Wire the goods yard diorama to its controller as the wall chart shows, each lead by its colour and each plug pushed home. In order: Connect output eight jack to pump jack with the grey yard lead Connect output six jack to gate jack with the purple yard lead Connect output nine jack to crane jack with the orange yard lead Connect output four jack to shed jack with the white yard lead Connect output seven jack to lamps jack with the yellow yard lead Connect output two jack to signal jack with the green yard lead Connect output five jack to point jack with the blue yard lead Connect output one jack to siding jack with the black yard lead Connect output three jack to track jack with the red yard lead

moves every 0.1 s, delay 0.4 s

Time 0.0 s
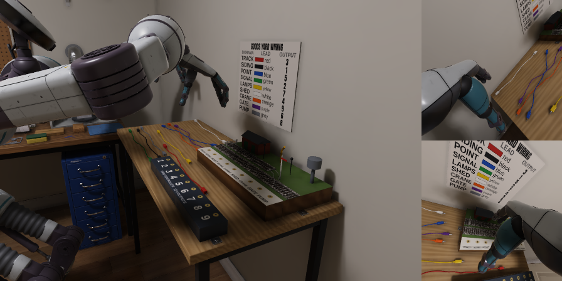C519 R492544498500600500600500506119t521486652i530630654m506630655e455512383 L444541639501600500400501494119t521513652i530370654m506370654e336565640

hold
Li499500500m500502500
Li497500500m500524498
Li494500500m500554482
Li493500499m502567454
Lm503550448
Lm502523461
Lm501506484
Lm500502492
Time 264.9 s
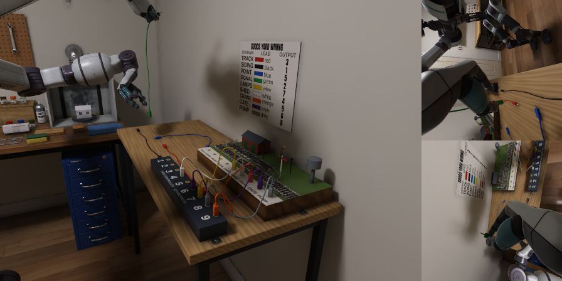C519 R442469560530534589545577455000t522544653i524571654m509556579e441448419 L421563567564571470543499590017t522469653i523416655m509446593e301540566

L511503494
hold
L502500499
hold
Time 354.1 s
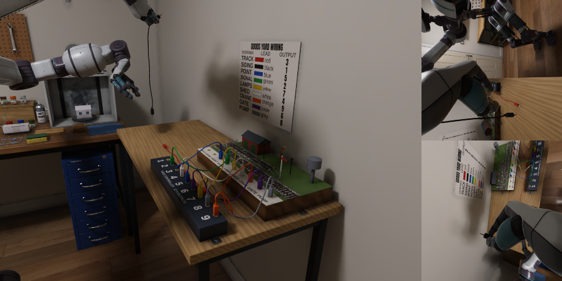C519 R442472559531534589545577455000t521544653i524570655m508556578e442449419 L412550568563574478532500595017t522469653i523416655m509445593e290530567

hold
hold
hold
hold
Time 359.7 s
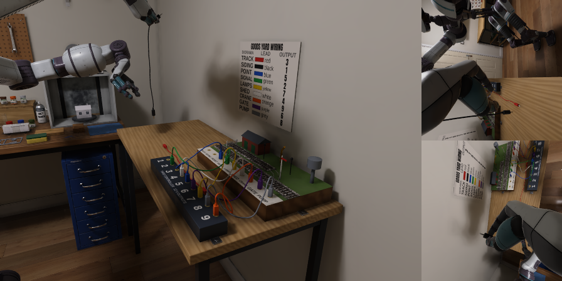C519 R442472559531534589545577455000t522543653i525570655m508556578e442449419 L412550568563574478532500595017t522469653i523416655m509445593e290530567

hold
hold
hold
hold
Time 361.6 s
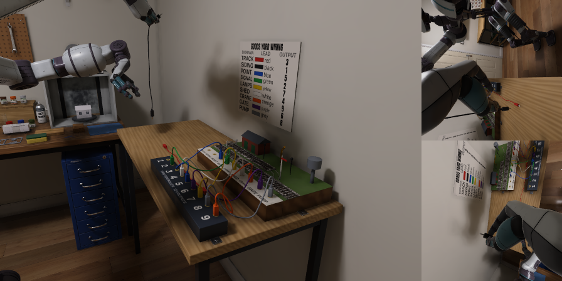C519 R442472559531534589545577455000t522543653i525570654m508556578e442449419 L412550568563574478532500595017t522469653i523416655m509445593e290530567

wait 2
L508510499501502499500
L517520498501503498500
Rt504515496i501486495 L524528498501503497500
L525528498502503497500
L524525496502503498500e522515497
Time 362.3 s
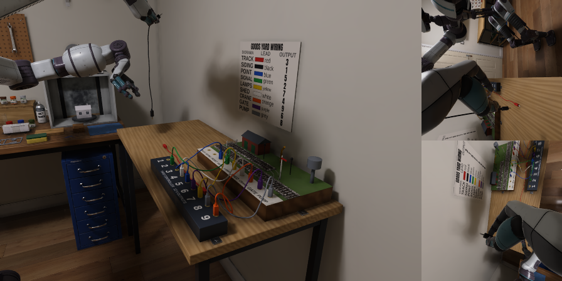C519 R441472559531534589545577455000t522543653i525570654m508556578e442449419 L413551568564574478533500594017t522469653i523416655m509445593e291532567

L521519495502503498500
L518512494
L516507494
L514503495
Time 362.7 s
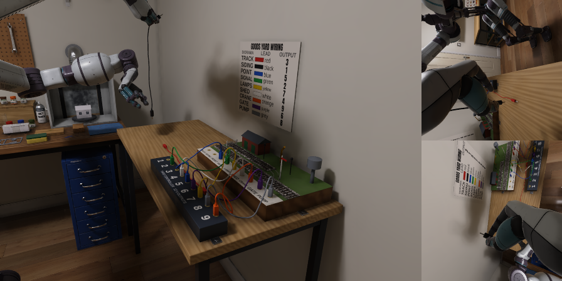C519 R442472559531534589545577455000t523543654i524570655m508556578e442449419 L423562567565572476538497592017t522469653i523416655m509445593e301540566

L511503495
L507501496
hold
hold
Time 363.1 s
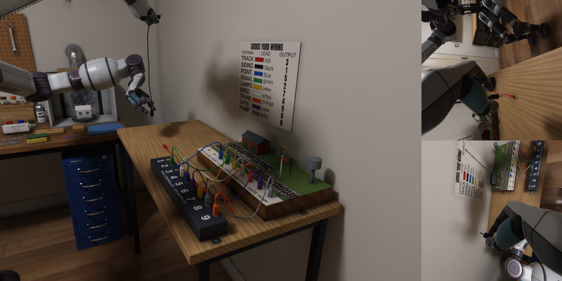C519 R442472559531534589545577455000t523543654i524570655m508556578e442449419 L430566565565571475539496592017t522469653i523416655m509445593e308544565

hold
hold
hold
hold
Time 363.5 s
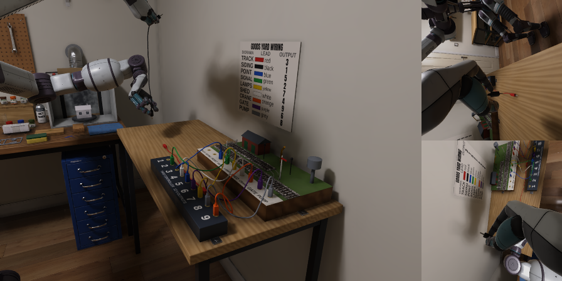C519 R442472559531534589545577455000t523543654i524570655m508556578e442449419 L432566564565571475539496592017t522469653i523416655m509445593e309544565

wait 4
L499499499t500498500i500502500
L498499499t500495500i500505500
L498499499t500495500i500505500
Rt502514495 Lt499496500i500505500
Lt500496500i501505500
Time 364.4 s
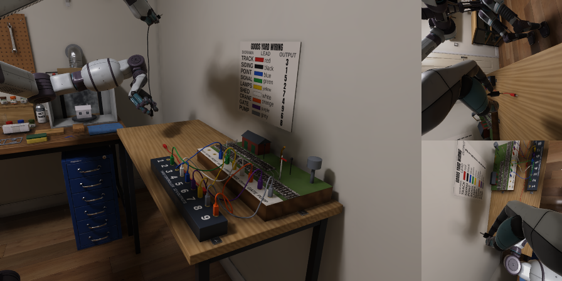C519 R442472559531534589545577455000t523543654i524570655m508556578e442449419 L432566564566571476539495592017t522468653i523417655m509445593e309544565

Li501505500
Lt500496500i501505500
Lt500496500i500505500
Lt500496500i500505500
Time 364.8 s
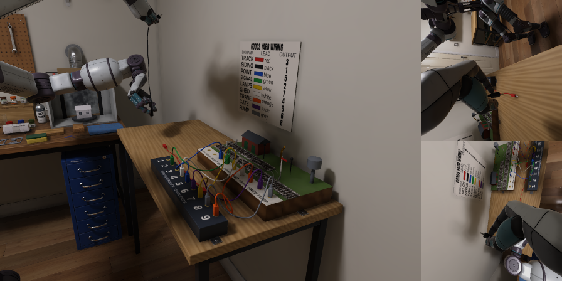C519 R441472559531534589545577455000t522543653i524570655m508556578e442449419 L431566564566571476539495592009t521463653i523423655m509445593e308544565

Lt500496500i501505500
Lt500497499i501504499
Lt501489497i502512496m500500497
Lt502481493i503519492m500501496
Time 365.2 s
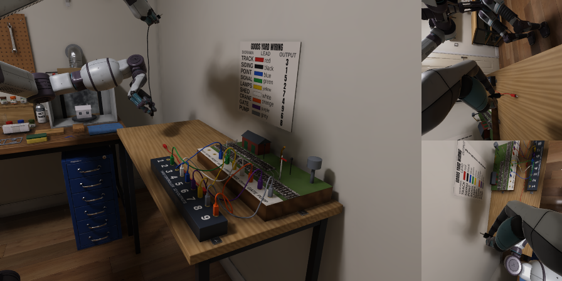C519 R442472559531534589545577455000t522543653i524570655m508556578e442449419 L431566564566571476539495592002t522459653i524428655m509445593e308544565

Lt502479492i503521491
Lt503478492i504521491m500500496
Lm500500496
Lm500500496
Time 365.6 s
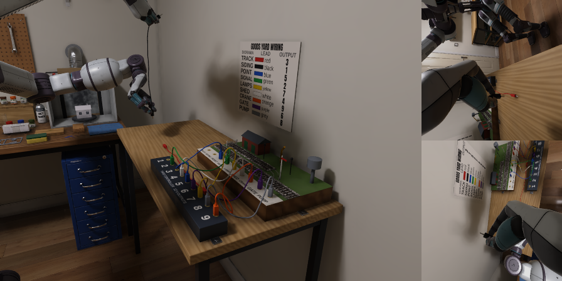C519 R442472559531534589545577455000t522543653i524570655m508556578e442449419 L431566564566571476539495592000t521457653i525431655m509445590e308544565

Lt504479493m500500496
hold
Li501521491m500500496
hold
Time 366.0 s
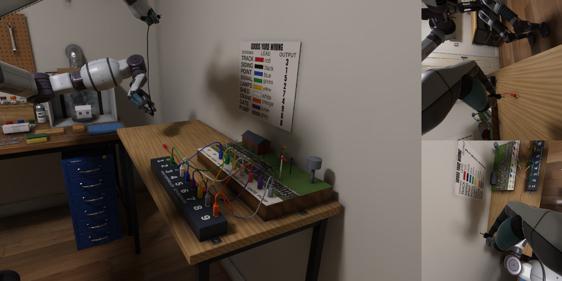C519 R442472559531534589545577455000t522543653i524570655m508556578e442449419 L431566564566571476539495592000t520456652i527431655m509446585e308544565

Lt505479493m500499497
hold
hold
hold
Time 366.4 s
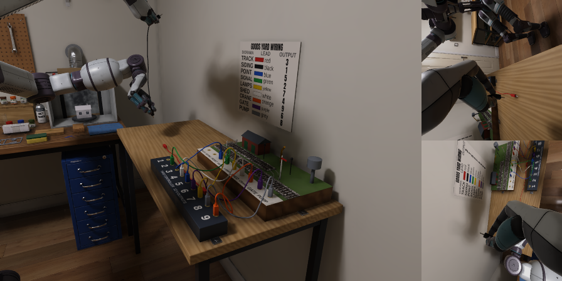C519 R442472559531534589545577455000t522543653i524570655m508556578e442449419 L431566564566571476539495592000t520457652i524431655m509446581e308544565

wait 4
R496511493501503506500t502517495i503483494e505503494 L497491507
R493523485503506513500t502521493i504479491e507498488 L495483513500499501500t506478493m500499499
R492528481504508516500t502522493i504478491e511502485 L494478516
R492527480504508517500e515511487 L494478516500500502500
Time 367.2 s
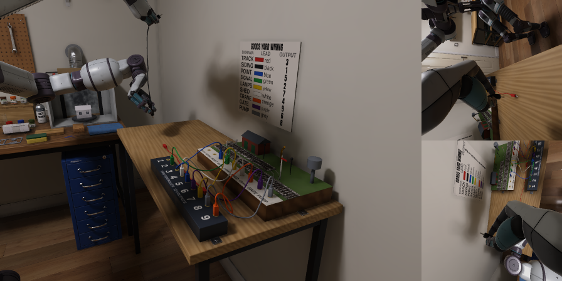C519 R442472559531534589545577455000t522543653i524570655m508556578e442449419 L431566564566571476539495592000t520457653i525431655m509445580e308544565

R492530481503508517500 L494478517500500502500
R494530482503508517500t504522492 L494479517500499502500
R493530482503508517500 L494480517
R492529482503508517500 L494479517501499502500e504486504
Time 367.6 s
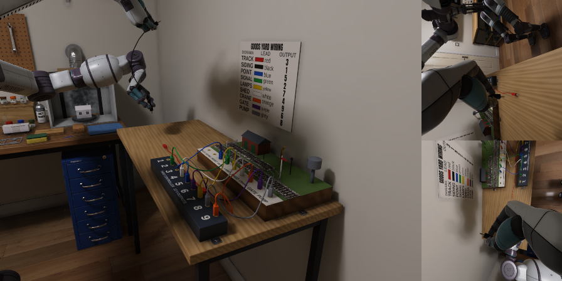C519 R438481553532536588526586455000t521543653i525569654m508556578e446451414 L429559569565572476538496592000t521457653i525431655m509444579e309541566

R492530483503508517500 L494477516t506478492i504520492
R493530484503508517500e517525485 L494476515501499502500
R495532486503508517500e516527486 L495477515
R496533489503508517500e515529487 L497476514500499502500
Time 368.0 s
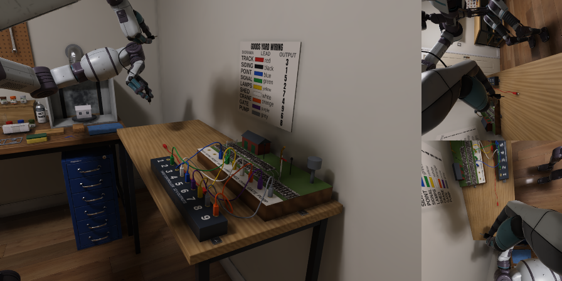C519 R435494545534539585499591458000t522544653i524570654m508556578e454461408 L426550576564573476538497593000t521457653i525431655m509444579e311536567

R498535492503508517500e514534490 L498476512
R499535495504508516500e513534489 L499474510500499502500e509483503
R501536499505508516500e512537489 L500473507e507479504
R501535502507507516500e511539489 L502471504501499501500e508481503
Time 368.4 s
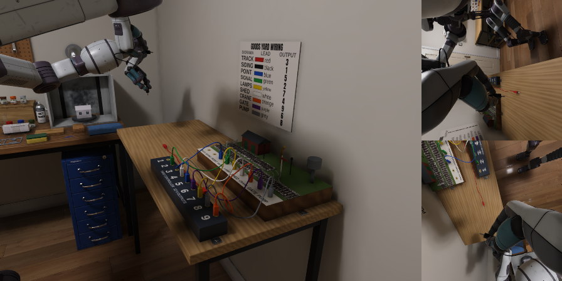C519 R433507538534544583472589465000t522544653i524570654m508556578e461472403 L424540583562575478537497593000t522456653i527431655m509444579e314531569

R503536506508508515500 L503473501501499502500e509481503
R506534509508508515500 L505473499e510480503
R507533512508508515500 L506473497500499502500e510484501
R508532515509508514500 L508474494e512488500
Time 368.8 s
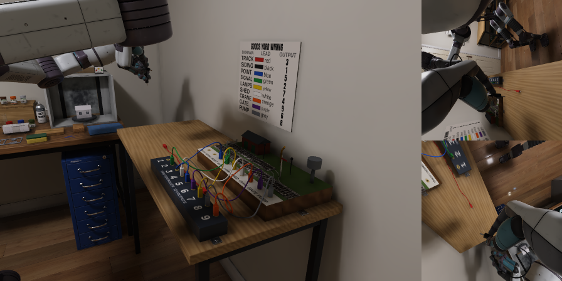C519 R432522537534546582447581475000t522544653i524570654m508556578e466488399 L423529587560577478536498593000t522456653i527431655m509444579e318524570

R509531517509508514500 L509474491500499501500e512485501
R509530518509508514500 L510475490501500501500e509483500
R510528519509508514500 L510476489501500501500e511484500
R509527520509508514500 L510477488500499502500t506479493i501521491e514488499
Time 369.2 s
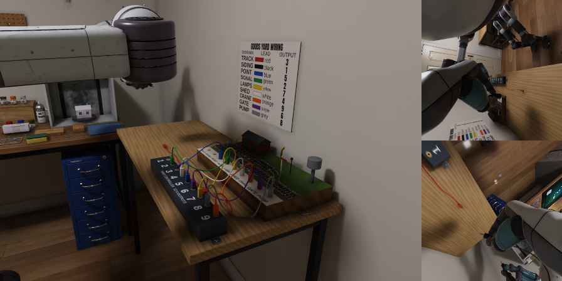C519 R434536542534545583428569492000t522544653i524570654m508556578e468504396 L425517586558578479535499594000t522456653i527431655m509444579e323517571

R510528520509508514500 L511477488e515491498
R510528521510508514500 L511476488500499501500e515490498
R510529520510508514500 L511477488e513485499
R509527520509508514500 L511477487500500501500e509482498
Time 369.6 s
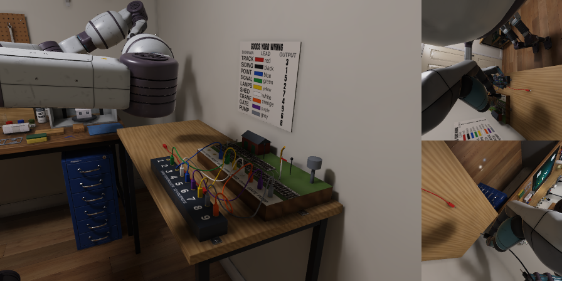C519 R438549549535542584415552509000t522544653i524570654m508556578e467521396 L429507581557580480534499594000t522456653i527431655m509444579e328511570

R508525518508508513500 L509479489500499501500e511483499
R507521516507507511500t503517495i503483494 L507482491500499501500e509489498
R505514509505504506500t501506498i501494498 L504490495
Rt500499500i500500499 L502496498
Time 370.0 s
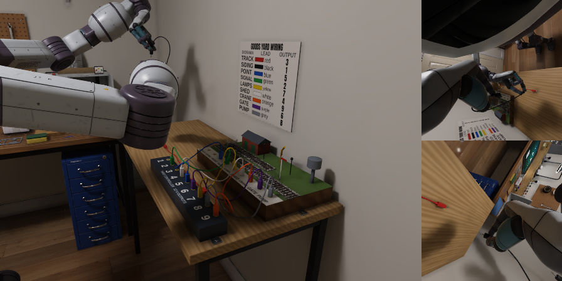C519 R442561558536540584408531525000t522544653i524570654m508556578e462538398 L434497576556581481533500594000t524457653i524431655m509444579e333505570

Ri500501500
Rt500499500
R500500501i500501500
Rt500497500i499502500
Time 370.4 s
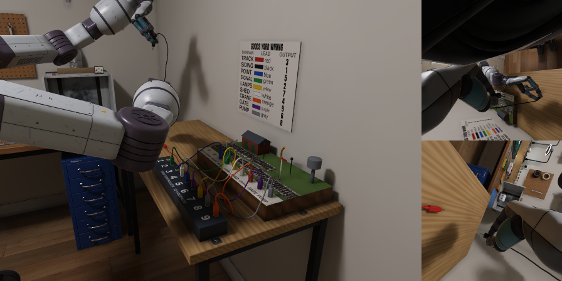C519 R445568564538538584407516534000t521543653i525570655m508556578e459546399 L437491573554582481532500595000t524457653i524431655m509444579e336502569

Rt501494500i499507500m500498503
Rt500490500i498511500m500499505 Lt503478492i504520492
Ri499510500m500499510
hold
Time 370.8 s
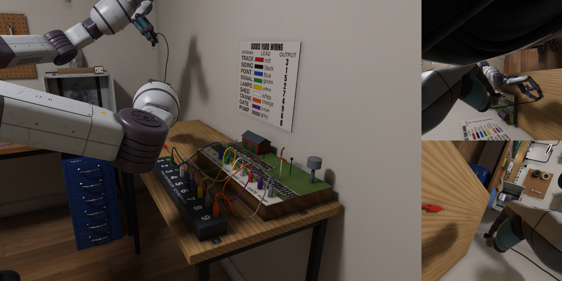C519 R445568564538537585407516534002t521541653i524572655m508556578e459546399 L437491573555582481532500595000t524457653i524431655m509444579e336502569

Rt500499500m500500504
Rm500500503
Rm500500503
R499500499500501501500
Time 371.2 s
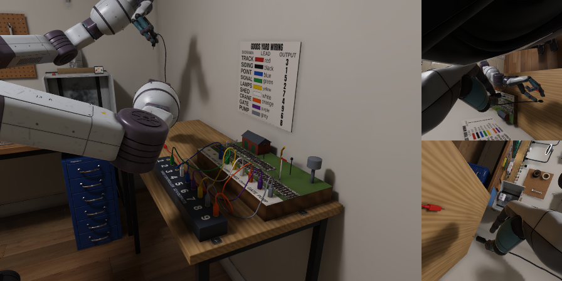C519 R445568564538537585407516534016t521532653i523583655m508554585e459546399 L437491573555582481532500595000t524457653i527431655m509444579e336502569

R497498495497503504500m500500503
R495496490494505506500
R494493488493507508500m500500502
R493493489492508509500
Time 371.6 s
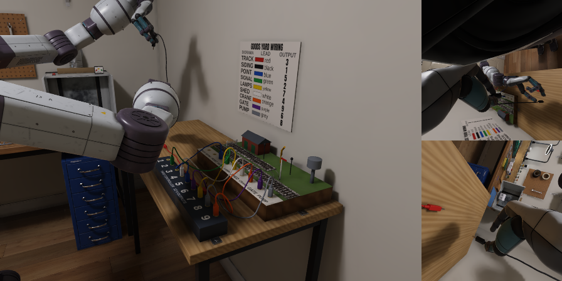C519 R445568564538538585407516534017t521532653i523584655m509554590e459546399 L437491573555582481532500595000t524457653i527431655m509444579e336502569

R493490492491509510500
R493487495490509511500
R493485498490509511500
R494484500491508510500
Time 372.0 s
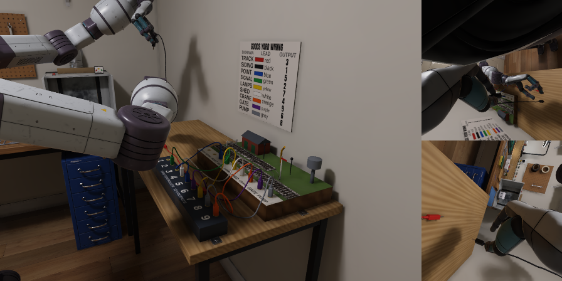C519 R442566559540548578409510541017t521532653i523584655m509554592e461543397 L437491573555582481532500595000t524457653i527431655m509444579e336502569

R495484501491508510500
R496484501492508509500
R497490501495505506500
R499497501498502502500
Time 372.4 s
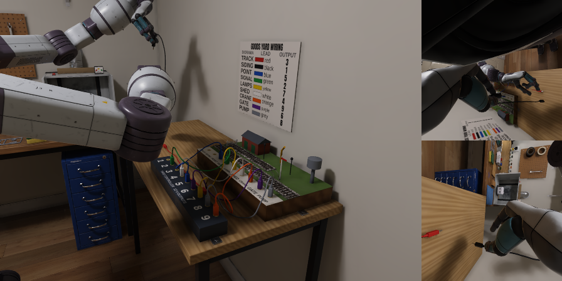C519 R440562557541564565414503551017t521532653i523584655m509554593e461538402 L437491573555582481532500595000t524457653i527431655m509444579e336502569

R501500500
hold
hold
hold
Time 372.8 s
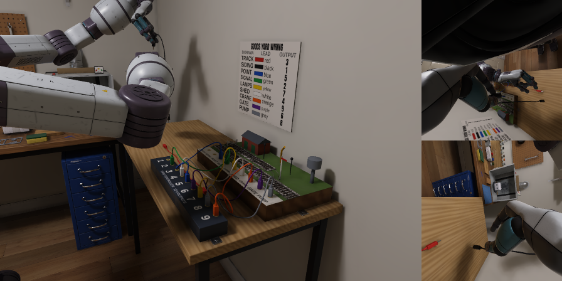C519 R438557557539574554419500559017t521532653i523584655m509554593e460533405 L437491573555582481532500595000t524457653i527431655m509444579e336502569

R506513502501498499500
R513527504503496498500
R517534506503496498500
R518531507503496497500e496515498 L501500500
R515522511503497498500e495509504
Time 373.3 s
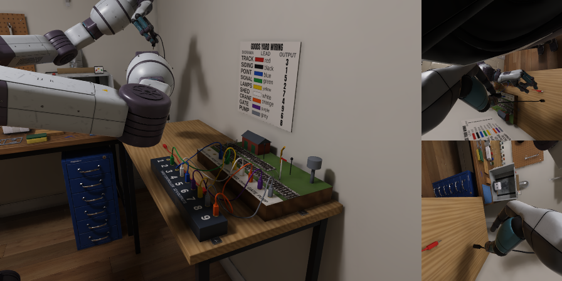C519 R438557557539574555419500559017t521532653i523584655m509554593e460534405 L437491573555582481532500595000t524457653i527431655m509444579e336502569

R513514513
R510506514501499499500
R507503512
R504501507
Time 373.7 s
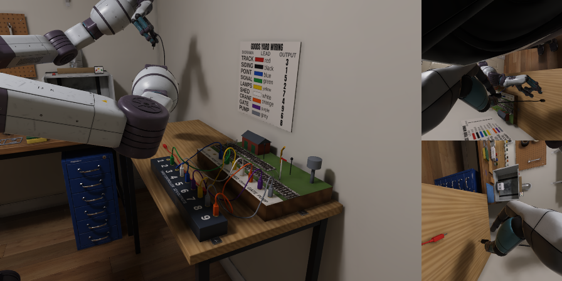C519 R445570560538570560416500554017t521532653i523584655m509554593e458541405 L437491573555582481532500595000t524457653i527431655m509444579e336502569

hold
hold
hold
hold
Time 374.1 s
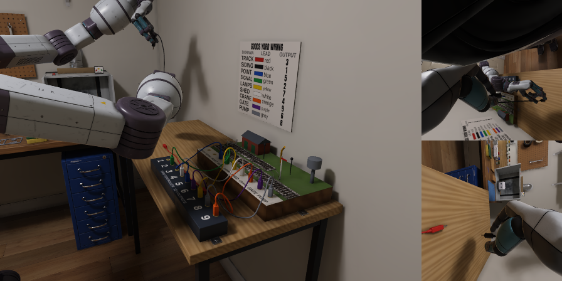C519 R449573566538569561415500552017t521532653i523584655m509554593e456542409 L437491573555582481532500595000t524457653i527431655m509444579e336502569

Lt505478492i501521491
Rt500503500i500498500
R499501502t500505500i500495500
R497502504t500506499i500495499m500500499
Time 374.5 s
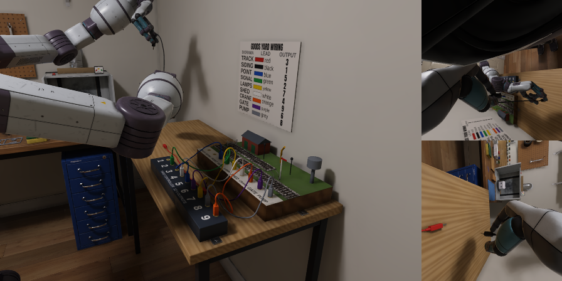C519 R449573566538569561415500553017t521532653i523584655m509554593e456542409 L437491573555582481532500595000t524457653i527431655m509444579e336502569

Rt500501500i500499500m500501500
Rt500503500i500498500
Rt500503500i500497500m500500501
Rt500504500i501495500 Lt503478492i504520492
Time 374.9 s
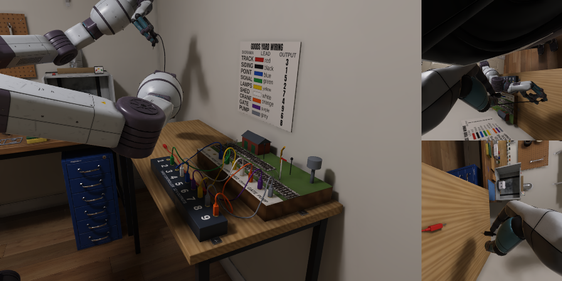C519 R449573566538569561415500553012t521535653i523582655m509554593e455542410 L437491573555582481532500595000t524457653i524431655m509444579e336502569

Rt500505500i501495500
Rt500504500
Rt500504500i500496500
Rt500504500i500496500
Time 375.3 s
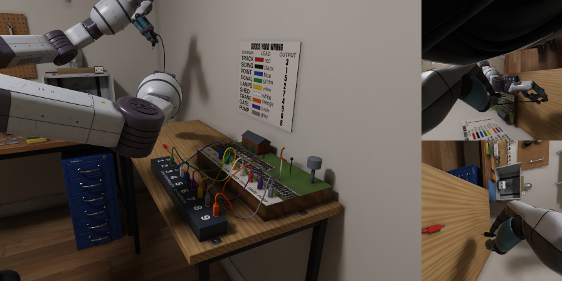C519 R449573567538569561415500553008t522538653i523578655m509554593e455542410 L437491573555582481532500595000t524457653i524431655m509444579e336502569

Rt499504500i500495500
Rt500505498i501495498m500500499
Rt501513495i502487495m500500496
Rt503521492i504480492
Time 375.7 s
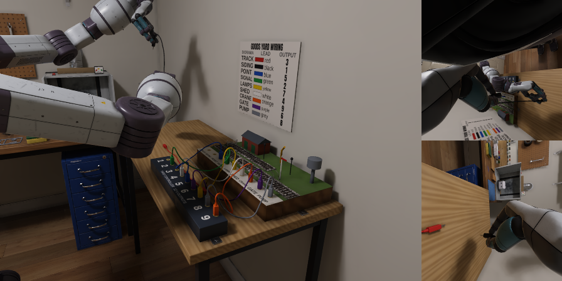C519 R449573567538569561415500553001t522543653i524574655m509554593e455542410 L437491573555582481532500595000t524457653i527431655m509444579e336502569

Ri504480492m500500496
Rm500500496
Rm500500496
Ri502480492m500500496
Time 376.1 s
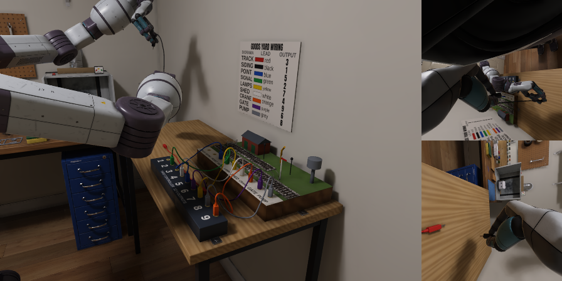C519 R449573567538569561415500553000t521545653i524572654m509554591e455542410 L437491573555582481532500595000t524457653i527431655m509444579e336502569

Rm500500496
hold
Rt503520493m500500496
R499498498 L501500500
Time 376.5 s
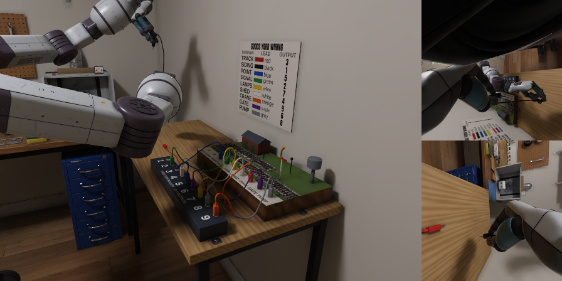C519 R449573567538569561415500553000t521546652i526572654m509554586e455542410 L437491573555582481532500595000t524457653i527431655m509444579e336502569

R495492488499501500500 L507500500500501500500
R490484475499502501500m500501498 L514500500500502500500
R486477463499502501500 L521500498500502500500
R485474456499502501500 L525500496500502500500e522488494
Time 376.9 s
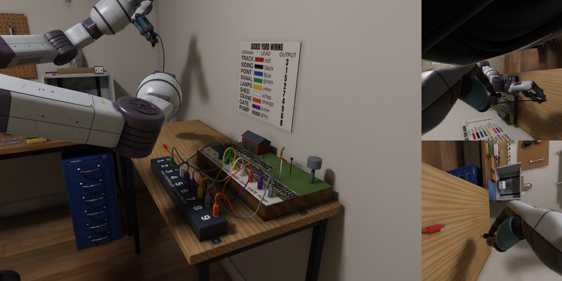C519 R449573567538569561415500553000t521546652i524572654m509554582e455542410 L437491573555582481532500595000t524457653i527431655m509444579e336502569

R486473453499503501500e518488462 L527501496500503500500e522485493
R488475451498503502500 L528501497500503499500e526486491
R491479449498503502500 L530501495500503499500
R495486447498503502500 L533503492500503499500
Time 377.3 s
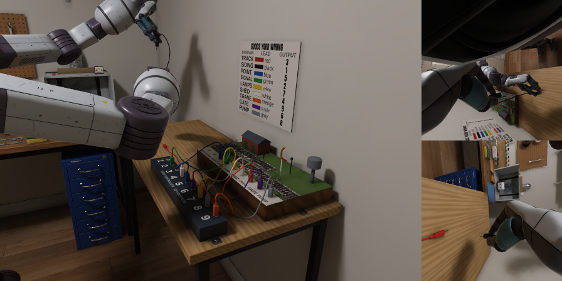C519 R444566555539570559416500555000t521546652i524572654m509555579e462539398 L443491573554581479535501594000t524457653i527431655m509444579e344499567

R501492446498503502500 L535502487501503499500
R506497444497503502500 L536504481501503499500
R512500444497503502500e505496447 L535506472500503499500
R515499446498503502500e503494446 L534508465500503499500
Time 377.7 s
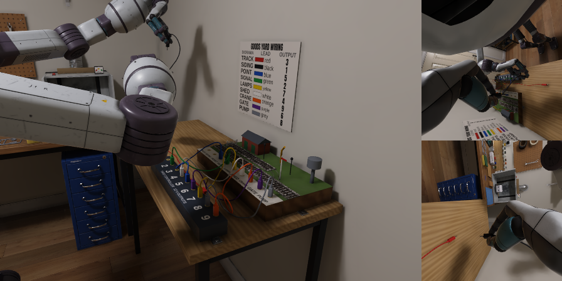C519 R439556533541572556419500559000t521546652i524572654m509555579e468536380 L456491571554581475540501592000t524457653i527431655m509444579e357494562

R517500450498503502500t504520493e501495449 L533510460500503499500
R518501456498503502500e499497455 L531513457500503499500
R519500464498503502500e498495463 L529515455500503498500
R518501473498504502500 L526518455499503498500
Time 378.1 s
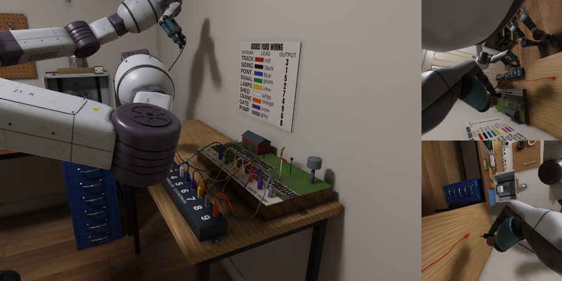C519 R443555510542574553422500563000t521546652i524572654m509555579e471535358 L471493562553580473544501590000t524457653i527431655m509444579e370493555

R513504484500507501500 L520528459498502498500e507520497
R510508492502511501500 L515537465497501497500i502521491
R506511496502512501500 L510546472497500497500
R505513498502511500500 L507550477497500497500
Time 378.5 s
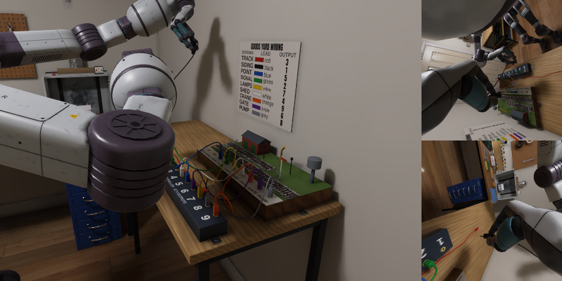C519 R451555492543576549425499566000t521546653i524572654m509555579e470534341 L484499543553580471549500587000t524457653i527431655m509444579e378498551

R505515498503509500500 L506552479497500498500e490534503
R504515498503508500500 L505553479497499498500e490533503
R503515498502508500500 L505553479497499498500e492537499
R503515499502508500500 L504554481497500498500
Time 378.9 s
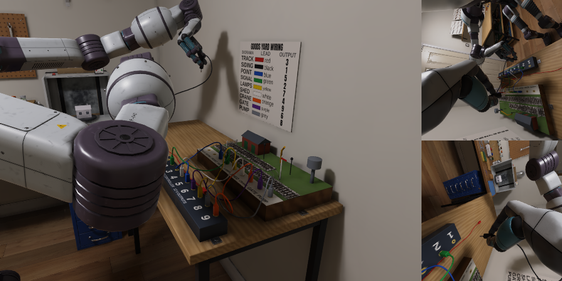C519 R455558488548576544436496576000t521546653i524572654m509555579e468539337 L491515528555577468550501587000t524457653i527431655m509444579e377512551

R504516500503508500500 L504554482497500498500
R503517500503509500500 L505554480498500498500
R503515500503509500500 L506552479498500497500e495530494
R503514500503510500500 L506550478497500497500e496527493
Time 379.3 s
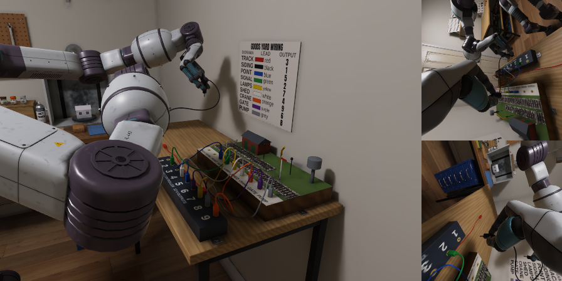C519 R457565488553575540446493584000t521546653i524572654m509555579e465546336 L494538519557574466549502587000t524457653i527431655m509444579e374526551

R502515500503511500500 L507545477
R502515501503512500500t505520493 L509539476499499499500
R502514502503510500500 L509531478499499499500
R502512502502507499500 L508523481
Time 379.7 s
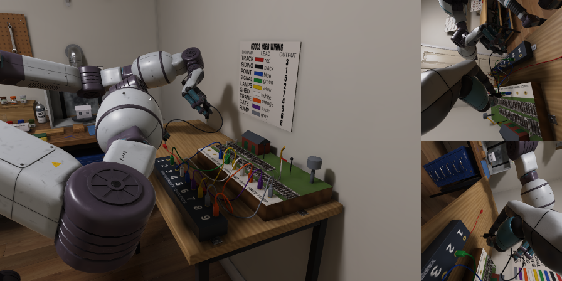C519 R459571487557574536457489590000t521546653i524572654m509555579e461555336 L496560511560571463549504587000t524457653i527431655m509444579e372540548

R501510501 L507516485
R500508501 L505511487e505503495
L503507493
hold
